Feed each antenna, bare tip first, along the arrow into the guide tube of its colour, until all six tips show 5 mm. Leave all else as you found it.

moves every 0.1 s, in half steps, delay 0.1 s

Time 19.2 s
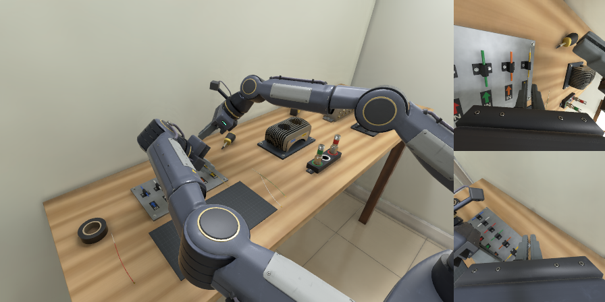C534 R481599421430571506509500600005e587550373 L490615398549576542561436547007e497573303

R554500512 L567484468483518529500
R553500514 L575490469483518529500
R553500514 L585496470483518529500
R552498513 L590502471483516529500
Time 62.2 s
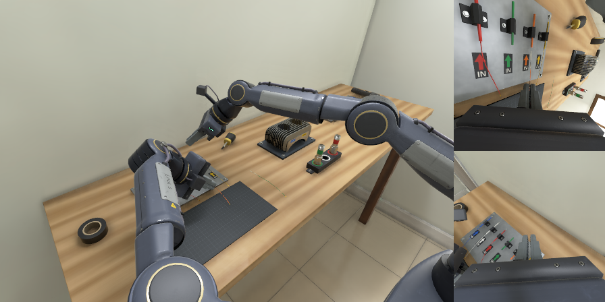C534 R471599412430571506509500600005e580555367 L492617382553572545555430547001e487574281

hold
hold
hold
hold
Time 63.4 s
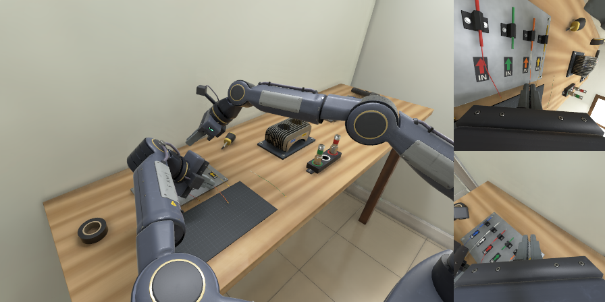C534 R471599412430571506509500600005e580555367 L491616383553572545555430547001e487574283

hold
L502498499
hold
hold
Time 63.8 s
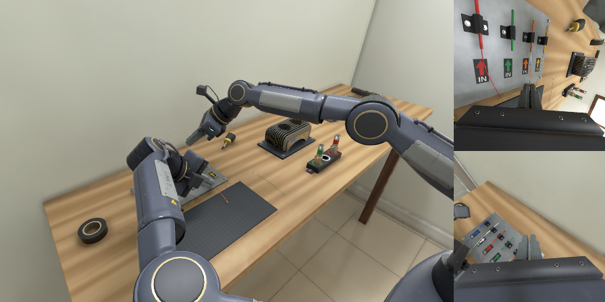C534 R471599412430571506509500600005e580555367 L490616383553572545555430547001e488574284

hold
hold
hold
L499498505
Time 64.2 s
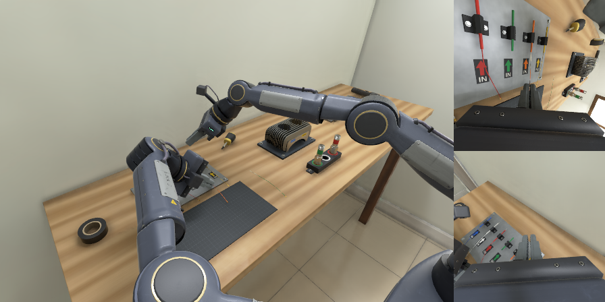C534 R471599412430571506509500600005e580555367 L490616383553572545555430547001e488574284

L493500511
L485502518501500502500
L480502524
L476502531501498502500
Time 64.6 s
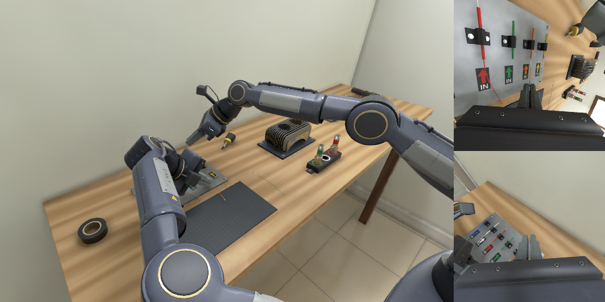C534 R471599412430571506509500600005e580555367 L488617386553572545555430546001e489575287

L474502534
L478502530501498502500
L484500524502498503500
L490500511
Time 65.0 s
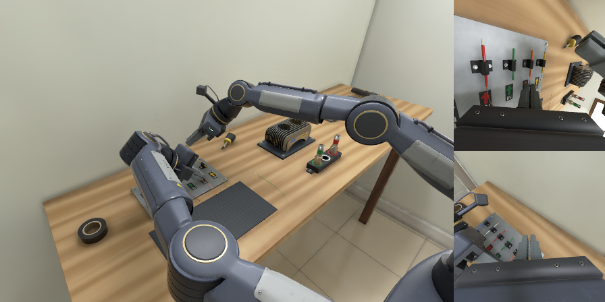C534 R471600412430571506509500600005e580555367 L482617392552572546555430546001e494577298

L499498503501498502500
hold
hold
hold
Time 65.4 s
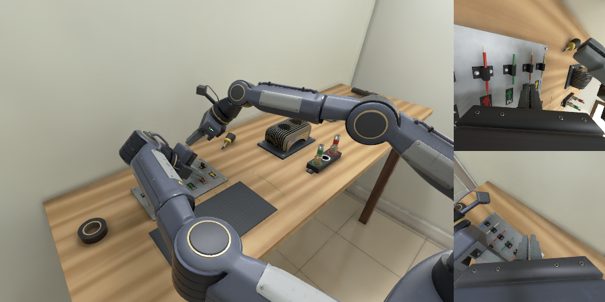C534 R471599412430571506509500600005e580555367 L482617393551572547555431546001e495578300

hold
hold
hold
hold
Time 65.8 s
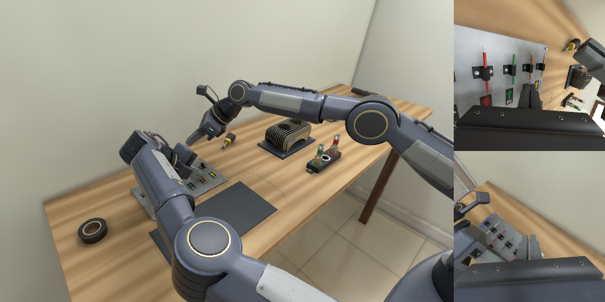C534 R471599412430571506509500600005e580555367 L482617393551572547555431547001e495578300

L502498499500500500507
hold
hold
hold
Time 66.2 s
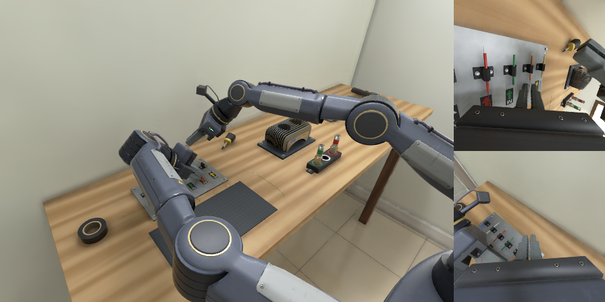C534 R471599412430571506509500600005e580555367 L481617394551572547555431547006e495578301

hold
hold
R524498513e510486505 L514484489494502509500
R545498529e525470515 L528470481487504517507
